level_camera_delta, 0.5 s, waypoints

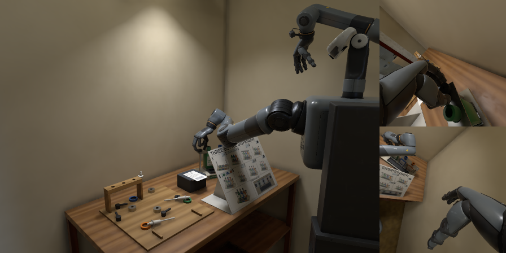R 541 12 1252, 36 92 -18, -11 23 97, 96, tips 17 -13 122, 29 106 123, 6 107 125, -18 107 121. L 63 483 1501, 0 100 0, 90 1 43, 32, tips 17 -22 124, 26 -71 125, 6 -71 125, -13 -40 66. Base. Camera 653, 0 23 97, 100 1 0

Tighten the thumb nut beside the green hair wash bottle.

R499500499t500500500i500500500m500500500r500500500 L500500499499498500501t500500500i500500500m500500500r500500500 B500500500
